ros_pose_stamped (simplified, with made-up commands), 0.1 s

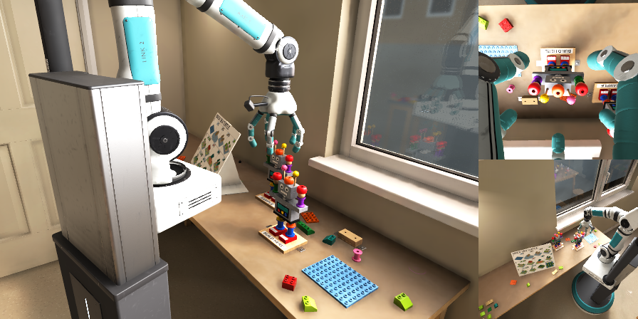R 372 -121 343, 0 0 -100, 94 35 0, 109, tips 0 -63 147, 60 -19 147, 37 50 147, -37 50 147, -60 -19 147. Base. Camera -359 -613 619, 71 61 -35, 66 -75 1
pose: {position: {x: 0.3720, y: -0.1214, z: 0.3433}, orientation: {x: 0.571, y: 0.821, z: 0.001, w: 0.001}}
gripper: {position: 0.1089}
thumb: {thumb_x: 0.0000, thumb_y: -0.0627, thumb_z: 0.1467}
index: {index_x: 0.0597, index_y: -0.0194, index_z: 0.1470}
middle: {middle_x: 0.0368, middle_y: 0.0504, middle_z: 0.1469}
ring: {ring_x: -0.0366, ring_y: 0.0504, ring_z: 0.1469}
little: {little_x: -0.0598, little_y: -0.0193, little_z: 0.1467}
base: {forward: 0.0000, left: 0.0000, turn_left: 0.000}

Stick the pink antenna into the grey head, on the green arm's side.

finished: true
